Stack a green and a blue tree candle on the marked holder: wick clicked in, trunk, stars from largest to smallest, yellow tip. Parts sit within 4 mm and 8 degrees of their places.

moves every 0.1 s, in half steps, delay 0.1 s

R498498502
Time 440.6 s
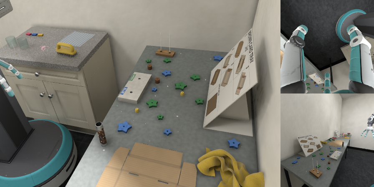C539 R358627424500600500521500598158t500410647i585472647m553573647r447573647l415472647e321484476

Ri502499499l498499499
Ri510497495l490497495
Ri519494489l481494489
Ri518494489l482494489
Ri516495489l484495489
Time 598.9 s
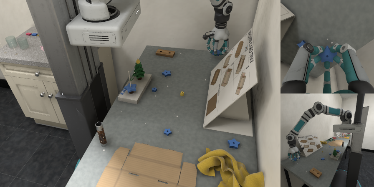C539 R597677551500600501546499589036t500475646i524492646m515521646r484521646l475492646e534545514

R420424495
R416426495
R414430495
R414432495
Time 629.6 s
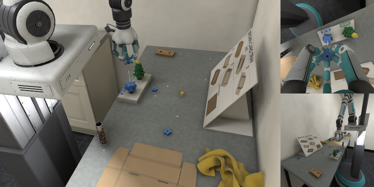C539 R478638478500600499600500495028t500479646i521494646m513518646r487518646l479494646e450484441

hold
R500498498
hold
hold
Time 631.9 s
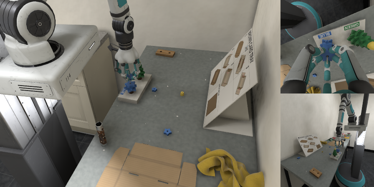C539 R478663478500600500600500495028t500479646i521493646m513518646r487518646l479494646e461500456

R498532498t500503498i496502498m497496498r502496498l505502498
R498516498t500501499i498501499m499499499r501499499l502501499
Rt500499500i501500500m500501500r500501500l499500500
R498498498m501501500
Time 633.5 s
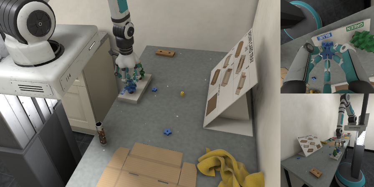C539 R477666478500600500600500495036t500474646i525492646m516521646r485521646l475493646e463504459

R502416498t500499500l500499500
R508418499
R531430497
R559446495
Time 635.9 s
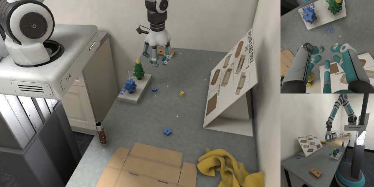C539 R512641476500600500600500495037t500473646i525492646m516521646r484522646l475492646e468493441

R498498500 B505523500
B508535500
B511545500
B513552501
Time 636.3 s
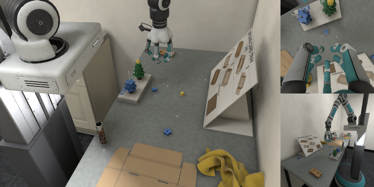C539 R516641485500600500600500495037t500473646i525492646m516521646r484522646l475492646e474493454

B514558501
B515561500
B515562500
B514560501
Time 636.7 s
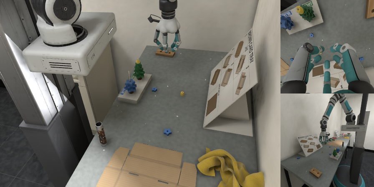C539 R526641506500600500600500496037t500473646i525492646m516521646r484522646l475492646e483493471

B513556501
B512549500
B510540500
B507530500
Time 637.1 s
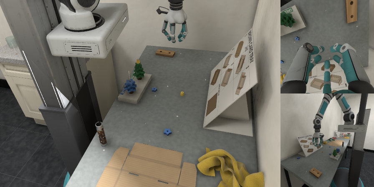C539 R537642529500600500600500496037t500473646i525492646m516521646r484522646l475492646e493493493

B504518500
hold
hold
hold
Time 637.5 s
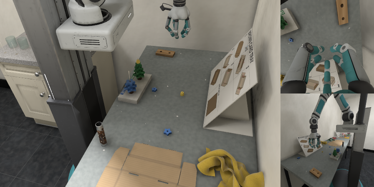C539 R541641537500600500600500496037t500473646i525492646m516521646r484522646l475492646e497493501

hold
hold
hold
hold
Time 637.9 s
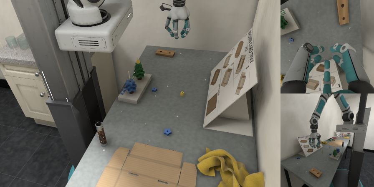C539 R541641536500600500600500496037t500473646i525492646m516521646r484522646l475492646e497493501

hold
R514506502500502500500t500502500i499500500m499499500r501499500l501501500
R533516509500504500500t500502499i497501499m498497499r502497499l503501499
R557530513500508500500t500505498i493502497m495494497r504494497l507503497
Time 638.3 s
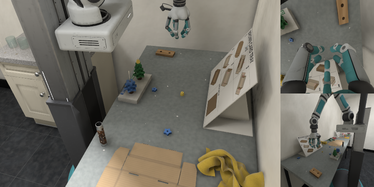C539 R543642537500600500600500495036t500474646i525492646m516521646r484522646l476492646e499496502

R576540516500510500500t500499500i501500500m500501500r500501500l499500500
R587548512500510500500t500502500i498501499m498498499r501498499l503501499
R592548508502510498500t500503499i496501499m498497499r502497499l504501499
R593548502502512498500m497496498
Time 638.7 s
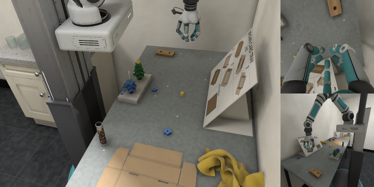C539 R557650540499600499599501489032t500476646i522493645m514518645r486519645l478493645e508505505

R591548498500512498500t500498501i503499502m502503502r499502502l496499502
R592550492500512498500
R593548488500510498500
R592548482500510498500
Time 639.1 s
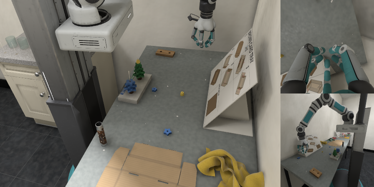C539 R580663540499600500598501479032t500476646i523493646m514519646r486519646l477493646e522527505

R589546478500512498500
R579542474500510498500
R567536474500508498500
R550526480500506498500
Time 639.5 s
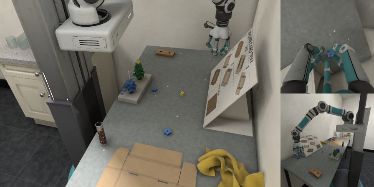C539 R597672536499600500596501472033t500475646i524492647m515520647r486520647l476493647e528541502

R535518485
R520510489
R509504493
hold
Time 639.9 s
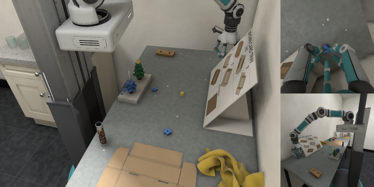C539 R605677532499600500595501470033t500475646i524492647m515520647r486520647l476493647e531552499

hold
hold
R497512495
R495530491500496498500
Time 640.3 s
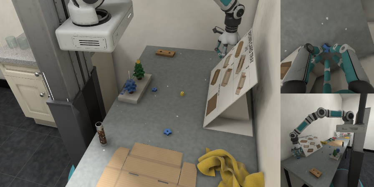C539 R606678532500600500595500470033t500475646i524492647m515520647r486520647l476493647e531553499

R494544489500494500500
R495544493
R497536495
R498522498t500501500i498500500m499498500r501499500l502500500
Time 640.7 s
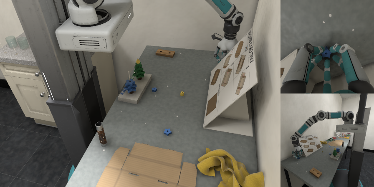C539 R606686531500600499596500473033t500475646i524492647m515520647r486520647l476493647e532559499

R498510498t500505500i495501500m497496500r503496500l505501500
hold
Rt500504500i496502500m497497500l505501500
Rt500503499i495502498m497496498r503496498l505502498
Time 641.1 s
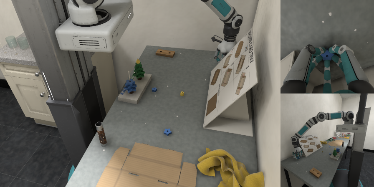C539 R606688531500600500596500473026t500479647i520494647m512517647r488517647l480493647e532563499

Rt500505497i492503496m495493496r505493496l508503496
hold
R496498499
R496486499i494502497l506502497
R494470499
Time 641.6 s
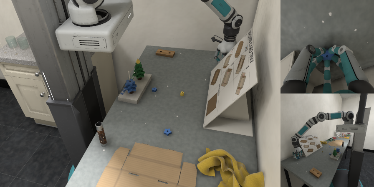C539 R606688531500600500596500472024t500480646i519494646m512516646r488516646l481494646e532562499

R484446501
R467430507
R447422516
R426428523
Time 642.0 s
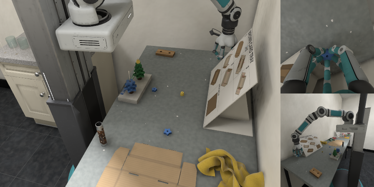C539 R601677532500600500596500472024t500480646i519494646m512516646r488516646l481494646e531550500

R413436525
R407446526
R404450521
R401452513
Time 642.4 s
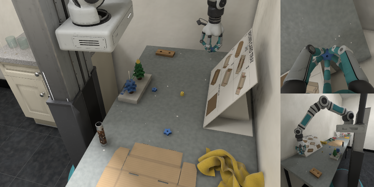C539 R583665538501600500596499473024t500480646i519494646m512516646r488516646l481494646e524528503

R404450495
R409448474
R416446452
R425448438
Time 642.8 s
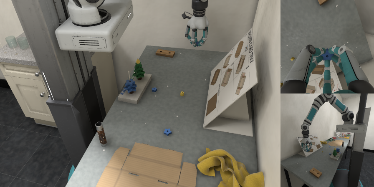C539 R561653534501600500596499473024t500480646i519494646m512516646r488516646l481494646e511506502

R435450427
R440452420
R447452415
R451454413
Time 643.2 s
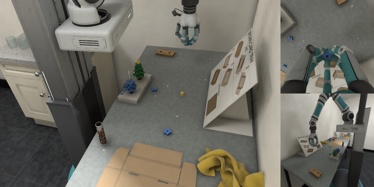C539 R550644520500600500596500473024t500480646i519494646m512516646r488516646l481494646e504495495

R458460418
R465466426
R476474444
R484482459
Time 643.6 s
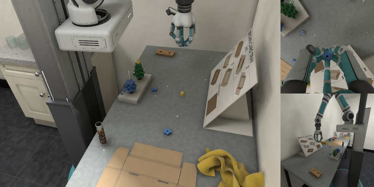C539 R542636503500600500596500473024t500480646i519494646m512516646r488516646l481494646e496485484

R490488476
R492494487
R497496493
hold
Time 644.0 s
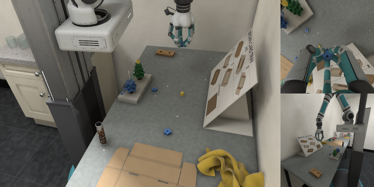C539 R540634499500600500596500473024t500480646i519494646m512516646r488516646l481494646e493482480

hold
hold
B497499500
B489495500
B478488500
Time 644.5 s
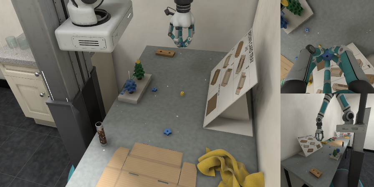C539 R539634498499600500596500473024t500480646i519494646m512516646r489516646l481494646e491482480

B467482500
B457478501
B450474501
B445472501
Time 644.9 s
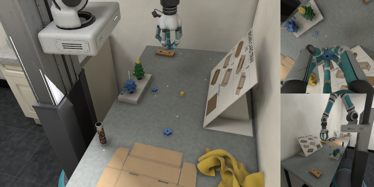C539 R519634493500600500596500473024t500480646i519494646m512516646r489516646l481494646e472482475

B443471500
B443471500
B446472501
B451474501
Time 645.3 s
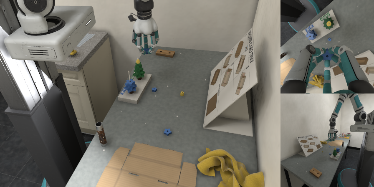C539 R493634486500600500596500473024t500480646i519494646m512516646r488516646l481494646e446483468

B459478500
B468484500
Rt500503499i494501497 B479490500
B491495500
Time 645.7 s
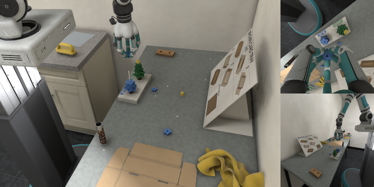C539 R478634482500600500596500473024t500480646i519494646m512516646r488516646l481494646e433483464

hold
hold
hold
hold
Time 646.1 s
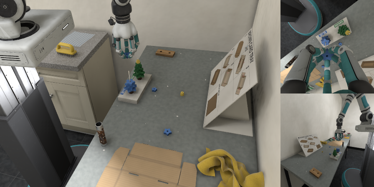C539 R478634482500600500596500473024t500480646i519493646m512516646r489516646l481494646e430483463

hold
R497500495500486500500
R499504494500470498500
R499506494502464498500
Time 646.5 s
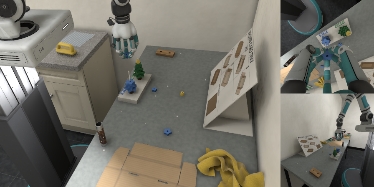C539 R477634482500600500598500480024t500480646i519493646m512516646r489516646l481494646e430483463

R499506494502466500500
R499506494500466500500
R499506494500464500500
R497506493500464500500
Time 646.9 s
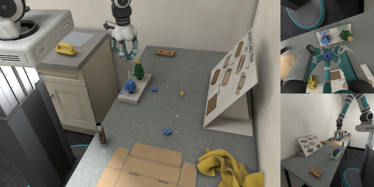C539 R478636480500600500600500509024t500480646i519493646m512516646r489516646l481494646e432484463

R497506493500466500500
R499506494500466500500
R499506494500464500500
R499506494500464498500
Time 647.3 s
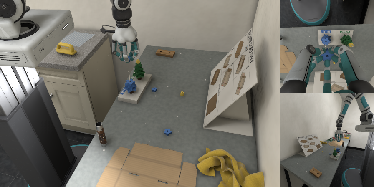C539 R478638480500600500595500531024t500480646i519493646m512516646r489516646l481494646e433484463

R499504492500466498500
R497504493500474500500
R497504493500482500500
R499502496500490500500
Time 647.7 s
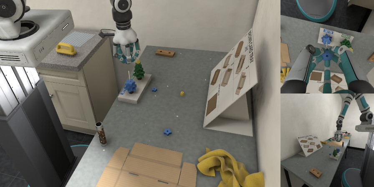C539 R478639478500600500586500552024t500480646i519493646m512516646r489516646l481494646e434485463

hold
Rt500504498i494502497m495495497r503495497l507501497
hold
hold
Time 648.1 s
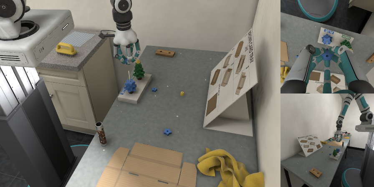C539 R478639478500600500584500554024t500480646i519493646m512516646r488516646l481493646e435485463

hold
hold
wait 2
R496514499
R494530499
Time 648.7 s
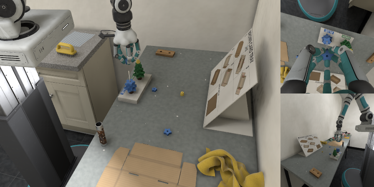C539 R478639478500600500584500554024t500480646i519493646m511516646r488516646l481493646e435485463

R494542497
R496544497
R496536497
R496522497
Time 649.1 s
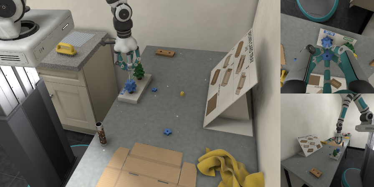C539 R478649478500600500584500554024t500480646i519493646m511516646r488516646l481493646e441490465

R496516497m497495497r504496497l506503496
R498516500
R498526500
R498536498
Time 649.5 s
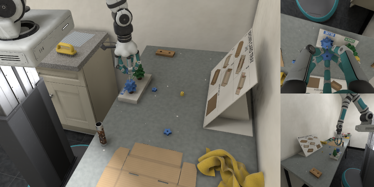C539 R478653478500600500584500554024t500480646i519493646m512516646r489516646l481494646e445494466

R496546497
R496550497
R496542497
R498528498t500503499i495501498m497496498r502496498l505501498
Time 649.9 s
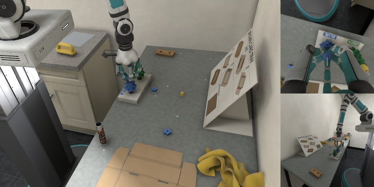C539 R477663478500600500584500554024t500480646i519493646m512516646r489516646l481494646e452501469

R496512499t500501499i498500499m499499499r501499499l502500499
R496502499t500499500i501500500m500501500r500501500l499500500
Rr500501500
Rt500499500i501500500m501501500r500501500l499500500
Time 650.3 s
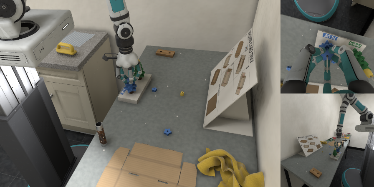C539 R477666478500600500584500554026t500479646i520493646m513517646r488517646l480493646e454504470

Rt500499500r499501500
Rt500498500i502499500m502502500r499502500l498499500
Rm501501500
Ri502499500m501502500r499501500
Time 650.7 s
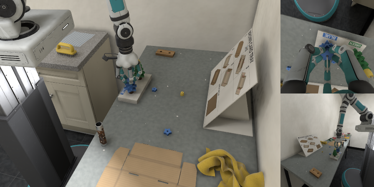C539 R477666478500600500584500554030t500477646i522492646m514518646r487519646l478493646e454504470

Rt500499500i502500500r499501500l498500500
Rt500499500r499501500
hold
Rm500501500
Rt500499500
Rr499500500
R498496498i501500500m501501500r499501500l499499500
R498486498
R498470498
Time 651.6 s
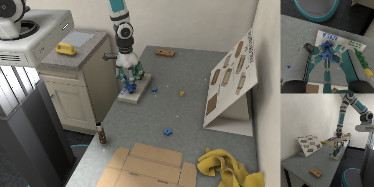C539 R477665478500600500584500554034t500475646i524492646m515520646r485520646l476492646e453503469

R498446500
R498426498
R501422494500506500500
R504430486500512500500
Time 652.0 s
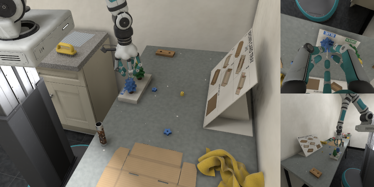C539 R478651478500600500585499553035t500475646i524492646m515521646r485521646l476492646e444493466

R517452466500518500500
R533476444500524500500
R546502426500530500500
R550520415500534500500
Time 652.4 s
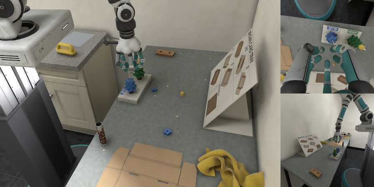C539 R483645469500600501592499540035t500475646i524492646m515521646r485521646l476492646e441489460

R552532411500536500500
R552540413498536500500
R550544417498536500500
R548546416498538500500
